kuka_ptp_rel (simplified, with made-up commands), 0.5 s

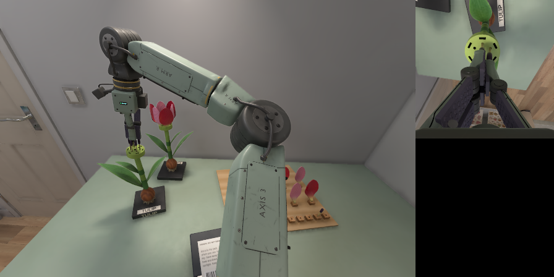R joints 8 119 -70 81 -60 102 -26, 599 354 344, -2 16 -99, -94 -34 -4, 0. Torso joints 618. Base. Head 14 31. Camera 243 21 591, 83 21 -52, 24 -97 0

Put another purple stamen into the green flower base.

PTP_REL {A1 -1.23, A2 0.18, A3 -0.46, A4 -0.66, A5 -0.11, A6 -0.13, A7 0.42}
